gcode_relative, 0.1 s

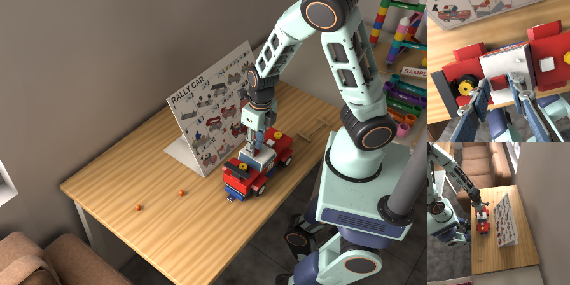R 310 -78 144, 0 0 -100, -40 -92 0, 33. Base. Camera 192 845 1138, 18 -66 -73, -96 -28 1

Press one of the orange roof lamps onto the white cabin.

G91 G1 X13.5 Y9.8 Z7.6 A0.1 B0.1 C-0.5 S33.0
